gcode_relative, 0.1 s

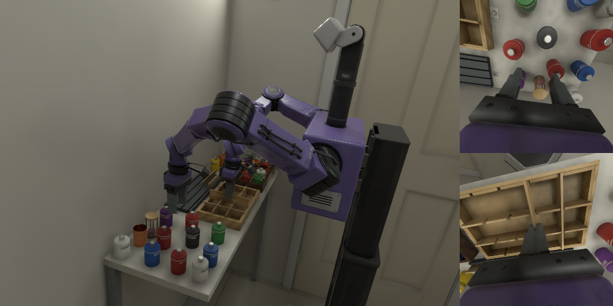R 395 -36 65, 0 1 -100, -3 100 1, 3. L 488 219 123, 0 0 -100, 0 100 0, 57. Base. Camera 38 1038 677, 30 -88 -36, -93 -36 9

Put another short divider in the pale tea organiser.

T1 G91 G1 X0.2 Y0.8 Z-0.2 A0.0 B0.0 C0.0 S0.0
